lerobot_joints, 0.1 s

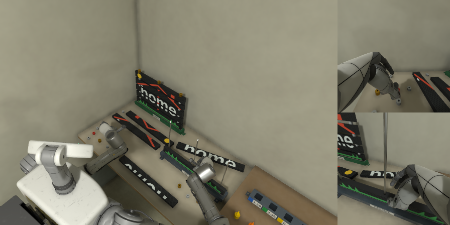R joints 38 65 -53 115 38 -47 85, 661 -239 113, 8 46 -88, 99 -13 1, 36, tips 14 25 134, 26 77 135, 6 77 135, -11 43 71. L joints 14 13 -19 109 -50 -103 108, 587 363 118, 60 31 -74, 11 -95 -30, 16, tips 16 -28 123, 18 -73 124, 7 -47 80, -11 -43 71. Torso joints 702. Base. Camera -131 -519 1270, 62 39 -68, 56 -83 4
{"right_j1.pos": 38.4, "right_j2.pos": 64.6, "right_j3.pos": -52.8, "right_j4.pos": 115.1, "right_j5.pos": 38.4, "right_j6.pos": -47.1, "right_j7.pos": 84.7, "right_grip.pos": 34, "right_thumb_x.pos": 14.4, "right_thumb_y.pos": 24.9, "right_thumb_z.pos": 133.7, "right_index_x.pos": 25.9, "right_index_y.pos": 76.6, "right_index_z.pos": 135.4, "right_middle_x.pos": 6.3, "right_middle_y.pos": 76.9, "right_middle_z.pos": 135.1, "right_ring_x.pos": -10.9, "right_ring_y.pos": 43.4, "right_ring_z.pos": 71.3, "left_j1.pos": 14.3, "left_j2.pos": 13.1, "left_j3.pos": -19.4, "left_j4.pos": 108.8, "left_j5.pos": -49.9, "left_j6.pos": -102.8, "left_j7.pos": 108.1, "left_grip.pos": 15, "left_thumb_x.pos": 16.0, "left_thumb_y.pos": -28.2, "left_thumb_z.pos": 122.6, "left_index_x.pos": 17.7, "left_index_y.pos": -72.7, "left_index_z.pos": 123.6, "left_middle_x.pos": 7.0, "left_middle_y.pos": -47.2, "left_middle_z.pos": 80.2, "left_ring_x.pos": -10.6, "left_ring_y.pos": -43.5, "left_ring_z.pos": 71.3, "t1.pos": 702.0, "forward.pos": 0.0, "left.pos": 0.0, "turn_left.pos": 0.0}

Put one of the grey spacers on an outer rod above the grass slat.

{"right_j1.pos": 38.4, "right_j2.pos": 64.6, "right_j3.pos": -52.8, "right_j4.pos": 115.2, "right_j5.pos": 38.5, "right_j6.pos": -47.1, "right_j7.pos": 84.7, "right_grip.pos": 34, "right_thumb_x.pos": 14.6, "right_thumb_y.pos": 24.1, "right_thumb_z.pos": 133.7, "right_index_x.pos": 25.8, "right_index_y.pos": 76.5, "right_index_z.pos": 135.4, "right_middle_x.pos": 6.3, "right_middle_y.pos": 77.1, "right_middle_z.pos": 135.1, "right_ring_x.pos": -10.9, "right_ring_y.pos": 43.7, "right_ring_z.pos": 71.4, "left_j1.pos": 15.2, "left_j2.pos": 13.5, "left_j3.pos": -11.2, "left_j4.pos": 106.4, "left_j5.pos": -43.0, "left_j6.pos": -104.7, "left_j7.pos": 107.5, "left_grip.pos": 14, "left_thumb_x.pos": 15.9, "left_thumb_y.pos": -28.6, "left_thumb_z.pos": 122.7, "left_index_x.pos": 17.4, "left_index_y.pos": -72.2, "left_index_z.pos": 123.8, "left_middle_x.pos": 6.1, "left_middle_y.pos": -47.3, "left_middle_z.pos": 79.9, "left_ring_x.pos": -10.6, "left_ring_y.pos": -43.8, "left_ring_z.pos": 71.6, "t1.pos": 701.4, "forward.pos": 0.0, "left.pos": 0.1, "turn_left.pos": 0.0}
